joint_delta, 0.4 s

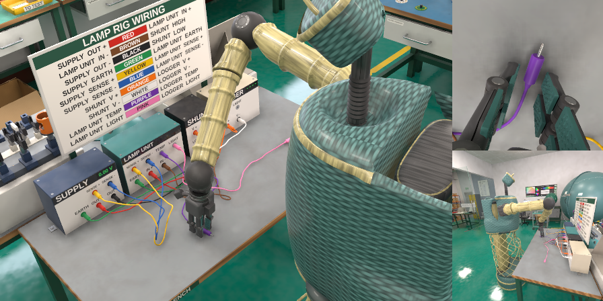R joints 100 18 52 123 -109 -58 -68, 534 31 802, 12 0 -99, 5 100 0, 30. Torso joints 696. Base. Camera -321 911 2064, 50 -61 -62, -81 -58 -8

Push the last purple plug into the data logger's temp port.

R500500500500500500500470 B500500500
